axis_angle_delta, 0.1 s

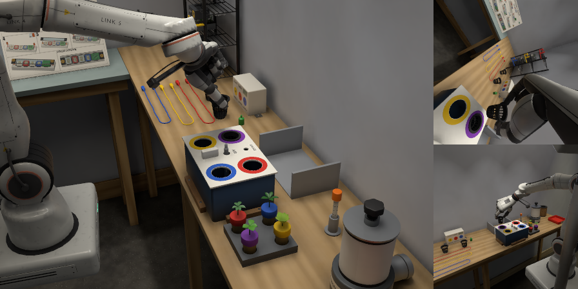R 549 177 230, 54 4 -84, -5 100 1, 29, tips 22 32 176, 21 101 178, 9 64 89, -15 60 80, -31 60 73. Base. Camera 303 -970 800, 17 83 -52, 97 -22 -3

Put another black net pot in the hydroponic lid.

position: 1.2 -5.2 -0.3; rotation: -0.09 0.04 -1.00 5.9; gripper: 1.4; thumb: 0.1 1.0 -0.2; index: 0.1 -0.9 -0.2; middle: 0.0 0.0 0.0; ring: 0.0 0.0 0.0; little: 0.1 0.0 0.0
